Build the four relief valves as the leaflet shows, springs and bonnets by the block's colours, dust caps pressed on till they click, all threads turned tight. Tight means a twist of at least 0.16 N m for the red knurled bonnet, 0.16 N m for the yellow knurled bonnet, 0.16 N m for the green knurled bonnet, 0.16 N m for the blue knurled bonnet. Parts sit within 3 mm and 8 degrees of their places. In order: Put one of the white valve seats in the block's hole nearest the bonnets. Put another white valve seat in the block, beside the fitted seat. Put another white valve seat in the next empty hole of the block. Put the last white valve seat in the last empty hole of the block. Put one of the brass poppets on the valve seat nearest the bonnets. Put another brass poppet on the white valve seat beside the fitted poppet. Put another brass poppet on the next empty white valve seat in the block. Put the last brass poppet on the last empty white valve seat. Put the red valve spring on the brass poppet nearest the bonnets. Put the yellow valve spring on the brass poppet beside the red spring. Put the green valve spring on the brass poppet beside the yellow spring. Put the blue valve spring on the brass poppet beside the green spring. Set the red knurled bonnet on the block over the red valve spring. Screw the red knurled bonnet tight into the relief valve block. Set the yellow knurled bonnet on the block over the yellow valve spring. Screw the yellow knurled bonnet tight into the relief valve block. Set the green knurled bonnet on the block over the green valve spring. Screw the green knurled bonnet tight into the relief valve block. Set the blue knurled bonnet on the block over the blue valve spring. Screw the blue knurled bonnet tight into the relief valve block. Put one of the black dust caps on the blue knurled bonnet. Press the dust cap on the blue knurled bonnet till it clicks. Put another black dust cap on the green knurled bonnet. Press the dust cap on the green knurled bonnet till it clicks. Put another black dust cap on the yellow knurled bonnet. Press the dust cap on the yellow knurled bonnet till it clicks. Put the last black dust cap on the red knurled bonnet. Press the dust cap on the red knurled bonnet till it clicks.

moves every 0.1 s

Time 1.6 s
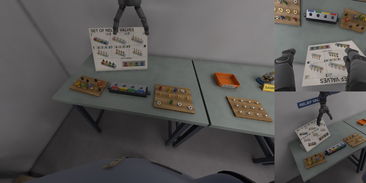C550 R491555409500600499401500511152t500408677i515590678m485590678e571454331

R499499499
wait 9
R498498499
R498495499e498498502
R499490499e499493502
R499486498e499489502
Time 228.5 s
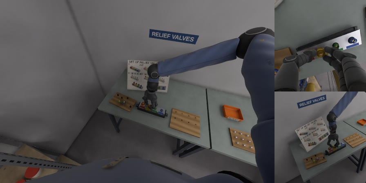C550 R525687369500600500565500424020t500477676i515520678m485519677e619548356

R501499500500550500500
R501499500500550499500e507513497
R501498500500550499500
R501499499500550500500e507512496
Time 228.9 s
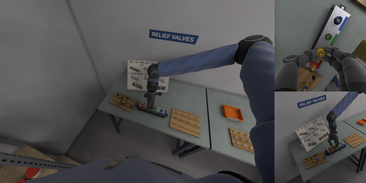C550 R525688369500600500496500400020t500478676i515520678m485519677e621555354

R501499499500550500500
R501498499500549500500
R501499498500550500500e506512496
R501499498500550500500
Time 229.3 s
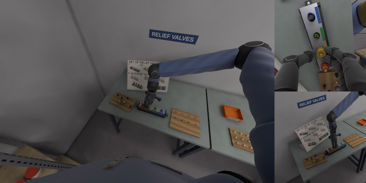C550 R525687369500600500430499428019t500478676i515521678m485520677e624560353

R500498498500545499500
R500498498500537499500e499497501
R500499498500524500500e496485503
R499498498500511500500
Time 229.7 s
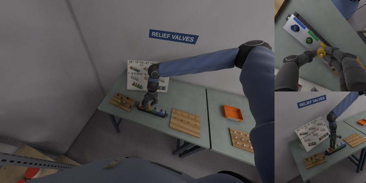C550 R526688369500600500405500467020t500479676i515521678m485521678e623559353

R499498499
hold
Rt500508498
R499498499t500504499i500497499m500496499
R499496499500499500500t500499500i500501500m500501500
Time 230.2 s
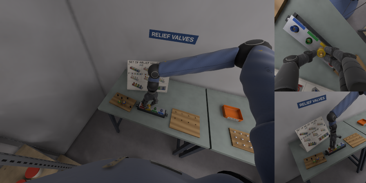C550 R526688369500600500405500468020t500478676i515521678m485521678e623558353

R499496499501492500500t500498500i500502500m500502500
R499497499501482500500t500498500i500502500m500502500
R499499499500470499500
R498500499500459499500e495490503
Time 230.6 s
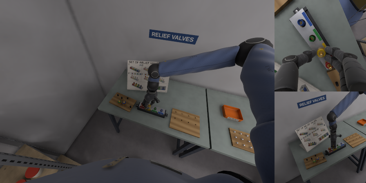C550 R526687369500600500421500439025t500476676i515523678m485524678e622557354

R497501500500452499500
R498501500500450500500e495487504
R498500499500450500500
R499499499500450500500t500499500i500501500
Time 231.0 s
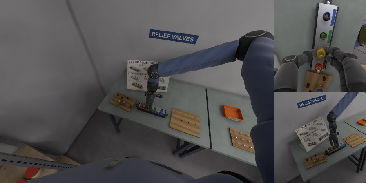C550 R525687369500600500483500401025t500476676i515523678m485524678e620551355

R498499499500450499500e494488503
R498500499500450499500
R498499499500452500500e492485503
R498499499500460500500
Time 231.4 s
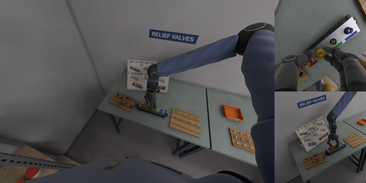C550 R525688369500600500551500414027t500475676i515524678m485524678e616545357

R498499499500470500500
R499499498500484500500
Rm500501500
Rt500499500
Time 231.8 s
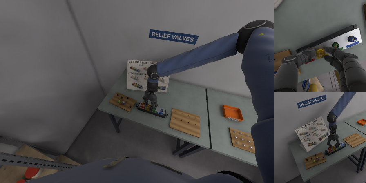C550 R525688369500600500568500427027t500475676i515524678m485524678e615542357

hold
Ri500495500m500495500
hold
Ri500495500m500495500
Ri500495500m500495500
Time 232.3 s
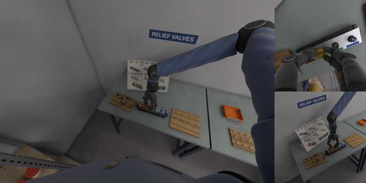C550 R525688369500600500568500426023t500474676i515520678m485520678e615543357

Ri500495500m500499500
Rt500505499i500497499m500496499
Rt500512496i500492496m500491496
Rt500517494i500488495m500487495
R499499500500503500500i500488495
R499498500500513500500t500516494i500487495m500487495
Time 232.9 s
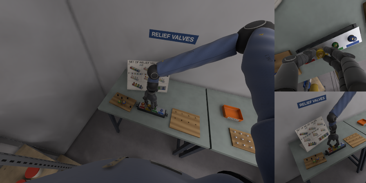C550 R525688369500600500565500424019t500477676i515518678m485519678e615543357

R499498499500521500500i500486495m500486495
R499498500500525500500t500517493i500486495m500484494
R499498500500526500500
R499498500501526500500i500488495e504508498
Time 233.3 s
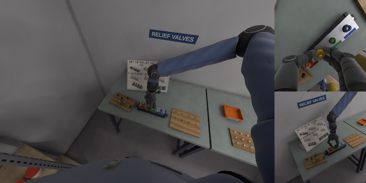C550 R525688369500600499533500406018t500477676i515516677m485519678e617546356

R499498499501524500500
R498498499500518500500
R498498500500512500500
R498498500500509500500i500491496m500482493
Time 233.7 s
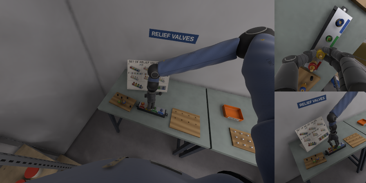C550 R525687369500600500510500400017t500478675i515514677m485521678e618548356

R498498499500509500500
R498498500501509500500
R499499499500499500500
Rt500516494i500493497m500480493
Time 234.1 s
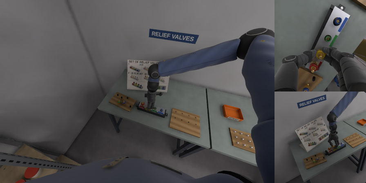C550 R526687369499600499506499400017t500478675i515513676m485521678e619549355

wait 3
Rt500514495i500494498m500483494
Rt500506498i500498499m500493498
Rt500499500i500501500m500501500
Rt500498500i500502500m500502500
Rt500497500i500503500m500503500
Rt500496500i500504500m500504500
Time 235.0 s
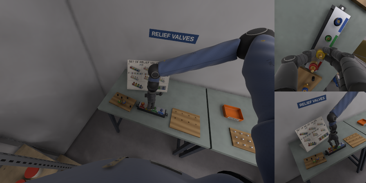C550 R526687369500600499506499400022t500475676i515515677m485523678e619549355

Ri500504500
Rt500499500i500503500
R499498499t500502500
R499492499t500501501i500506501m500501500
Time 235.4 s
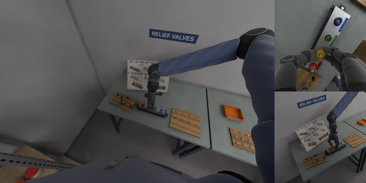C550 R526687369500600499506499400027t500473676i515519677m485526678e619549355

R497484500t500500501i500507501
R487476502t500498501
R474471505500501500500
R458480508500503499500i500502500e463490516
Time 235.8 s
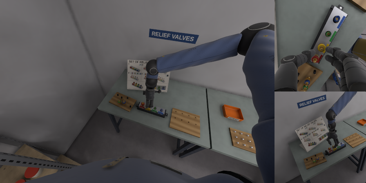C550 R520679370499600499506500400031t500472677i515526678m485527678e616544357

R445492512500504499500e451500520
R439503513500504500500e444508520
R439508513501504500500
R440506513501504500500
